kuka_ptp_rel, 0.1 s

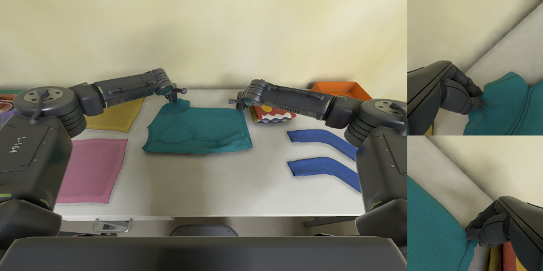R joints 80 38 -98 87 45 -54 67, 637 -165 813, 5 0 -100, 100 0 5, 0, tips 14 38 105, 19 44 106, 4 43 106, -11 38 102, -23 40 92. L joints 83 27 -101 70 53 -49 62, 687 137 821, 5 0 -100, -100 0 -5, 0, tips 12 -32 105, 18 -41 105, 4 -41 106, -11 -38 102, -23 -40 92. Torso joints 650. Base. Head 0 54. Camera 128 0 1310, 58 0 -81, 0 -100 0

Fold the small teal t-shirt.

R: PTP_REL {A1 0.06, A2 0.10, A3 0.01, A4 0.21, A5 -0.01, A6 -0.10, A7 0.05}
L: PTP_REL {A1 0.18, A2 0.30, A3 0.04, A4 0.69, A5 -0.13, A6 -0.33, A7 0.27}
L: GRIP(0.2)
